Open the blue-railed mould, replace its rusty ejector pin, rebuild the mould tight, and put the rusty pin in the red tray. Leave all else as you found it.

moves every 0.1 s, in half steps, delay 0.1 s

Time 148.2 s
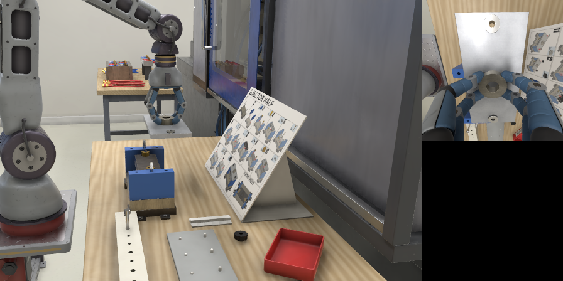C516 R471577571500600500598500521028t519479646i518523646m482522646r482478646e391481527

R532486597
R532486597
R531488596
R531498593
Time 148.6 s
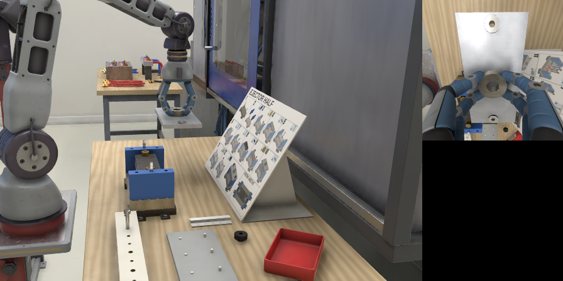C516 R477575590499600500598501521028t519479646i518523646m482522646r482478646e403483536

R529516586
R520548557
R509578526
R502596504
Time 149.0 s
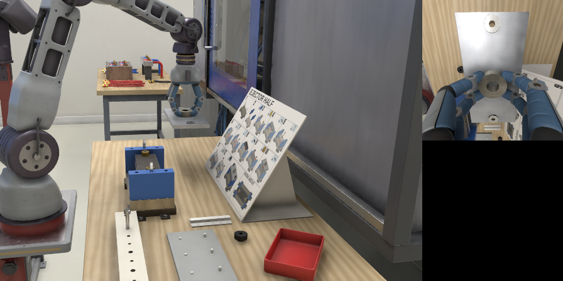C516 R482582605499600500598501521028t519479646i518523646m482522646r482478646e413487547

R500600500
R501600498
R500598500
R500586500
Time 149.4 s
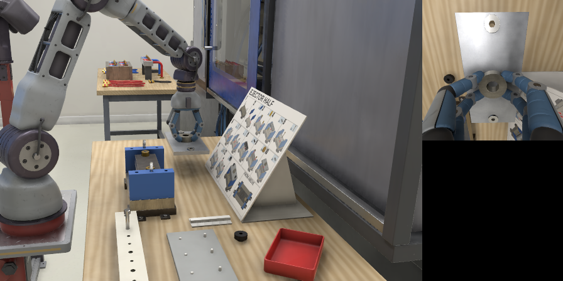C516 R482603605499600500598501521028t519479646i518523646m482522646r482478646e420490552

R500572500
R500548497
R500530497
R500516500
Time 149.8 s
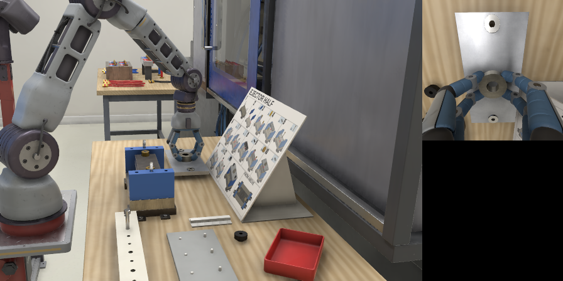C516 R482617605499600500598501521028t519479646i518523646m482522646r482478646e426494557

R502512501
R500506500
hold
hold
R498504499t499519492i501471488m501472488r501528488
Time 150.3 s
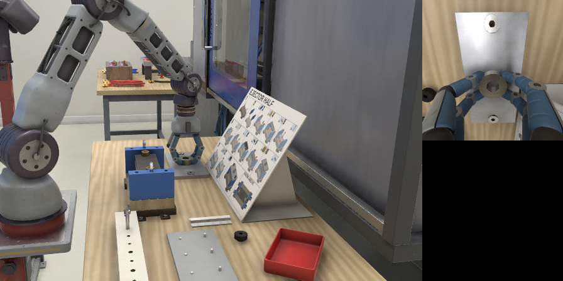C516 R482620605500600500598500521028t519478646i518523646m482522646r482478646e427495558

Rt500499500i500499500m500499500r500501500
Ri500500501m500500501r500500501
Ri500501500m500501500r500499500
Rt500500499
Ri500500499m500500499r500500499
Rt500496500i500503500m500504500r500496500
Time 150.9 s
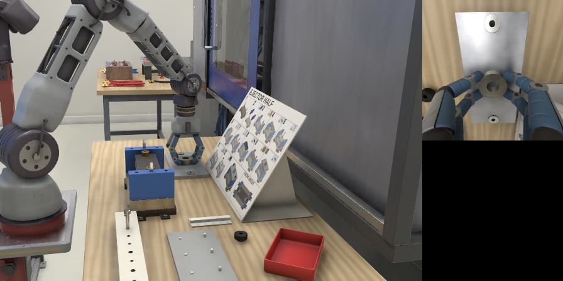C516 R482620605500600500598500521034t519476645i518526646m482525646r482476646e427495558

R500496500t499490501i500508500m500509500r500490500
R500466497t499486501i500513500m500514500r500485500
R497432492t499487501i500515500m500515500r500485500
R490410475t500489500i500513500m500512500r500488500
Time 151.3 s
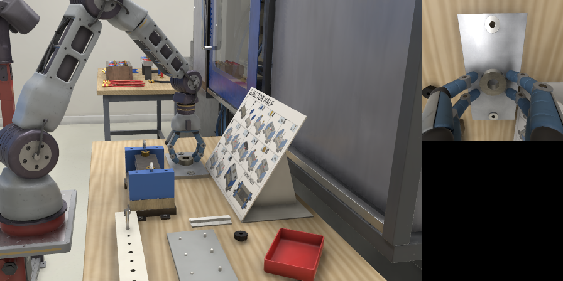C516 R482616605499600500598500521054t518465646i518534646m482535646r482465646e427495558

R484406460i500507500
R482406447
R480408443
R478414436
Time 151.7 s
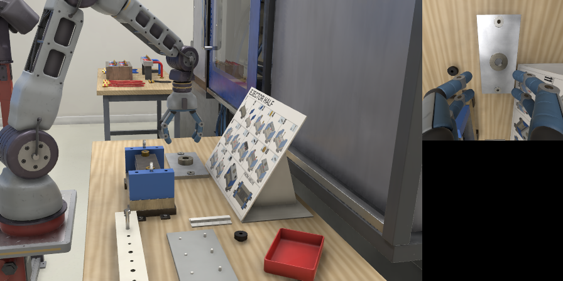C516 R480597597500600501598500521071t519456646i518544646m482544646r482456646e416488547

R475424431
R473448418
R469472407
R467490397
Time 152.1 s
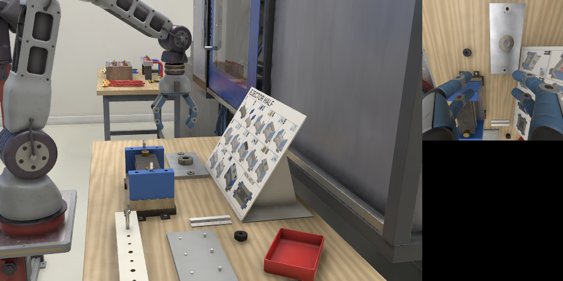C516 R474584582500600501598500521071t519456646i518544646m482544646r482456646e403483535

R466496396
R466498396
R466500396497500500500
R466500396
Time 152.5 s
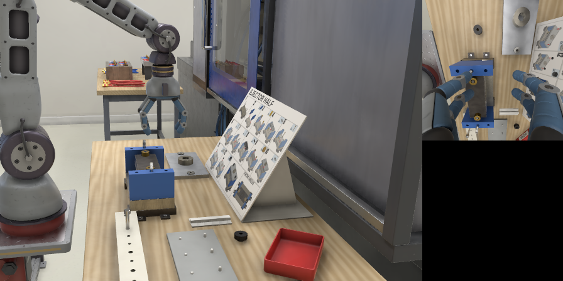C516 R468583561500600501598500521071t519456646i518544646m482544646r482456646e390481526

R466502399
R470514413
R477526432
R487522463
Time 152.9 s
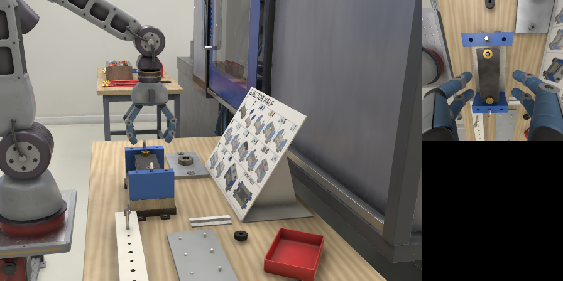C516 R461585542500600501598500521071t519456646i518544646m482544646r482456646e378481522

R495508485
hold
hold
hold
R502526501
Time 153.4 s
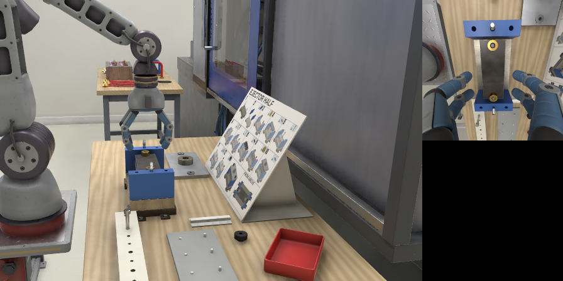C516 R460586538499600500598501521071t519456646i518544646m482544646r482456646e377481523

R503550503
R503562503
R502554501
R500546500
